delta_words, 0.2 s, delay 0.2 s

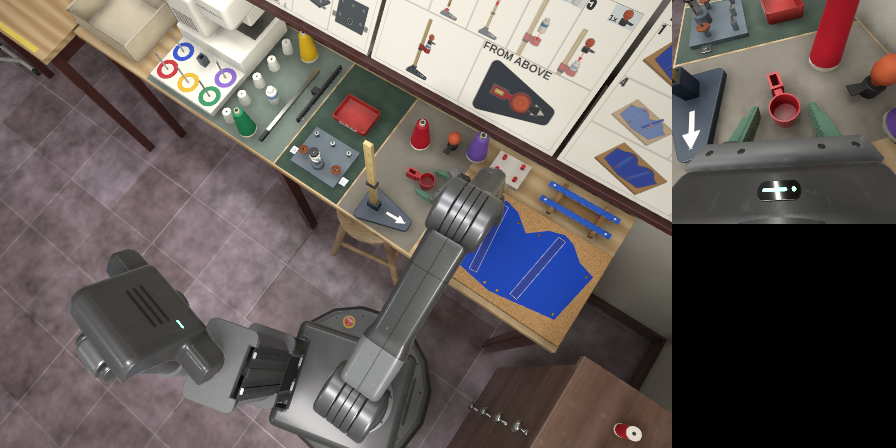R 124 1230 505, -53 61 59, 75 0 67, 70. Base. Camera 1255, -11 95 30, 99 11 0

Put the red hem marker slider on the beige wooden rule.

R left 4 down 5 away 5 tipaway 0 close 38 B500500500
